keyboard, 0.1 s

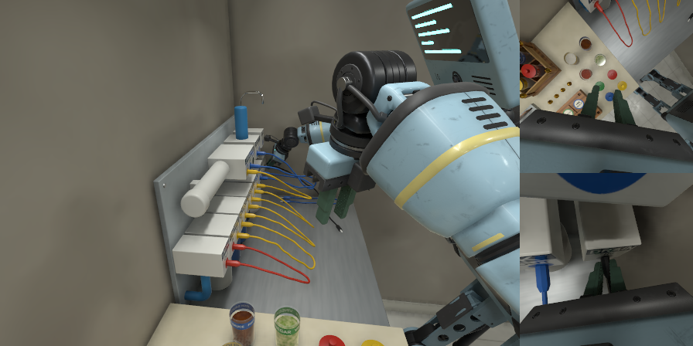R 29 506 1335, -48 77 42, 13 -41 90, 13. L 108 235 403, -11 97 23, 90 0 44, 26. Base. Camera 693, -1 38 93, 100 3 0

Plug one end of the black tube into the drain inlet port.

R> x13
